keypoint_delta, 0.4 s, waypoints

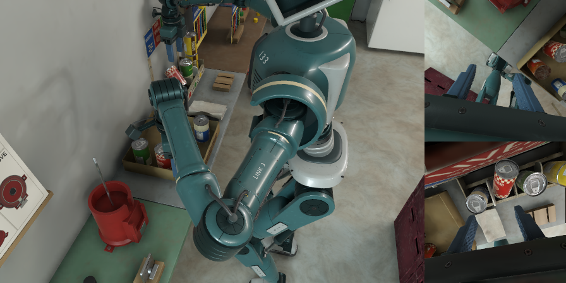R -156 688 1145, -1 100 1, 36 0 93, 62. L -109 647 575, -1 100 0, -17 0 99, 61. Base. Camera 1692, -2 71 70, 100 3 0

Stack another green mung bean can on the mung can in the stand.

R463525367512499490488500507 B500500500
